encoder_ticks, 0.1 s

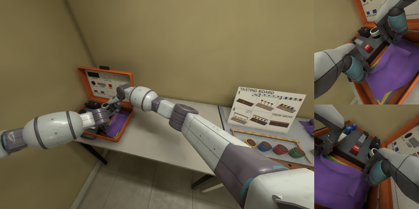R joints 72 -2 -70 53 66 -52 -22, 765 278 856, 0 -1 -100, 37 93 -1, 0, tips 24 49 151, 30 69 153, 5 60 154. L joints 72 59 -88 115 30 -88 113, 604 335 861, 0 0 -100, -66 -75 0, 0, tips 20 -41 152, 28 -60 154, 6 -64 152. Torso joints 542. Base. Head -5 45. Camera 143 -7 1523, 70 -6 -71, -9 -100 0
2870,2022,1252,2656,2796,1451,1803,0,24,49,151,30,69,153,5,60,154,2864,2722,1050,3351,2385,1049,3330,0,20,-41,152,28,-60,154,6,-64,152,542,0,0,2048,1990,2560

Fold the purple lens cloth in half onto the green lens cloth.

2877,2026,1239,2659,2807,1457,1807,0,23,59,147,29,62,150,6,59,151,2865,2722,1050,3352,2386,1048,3330,0,23,-59,147,29,-52,150,6,-64,152,542,0,0,2048,1990,2560
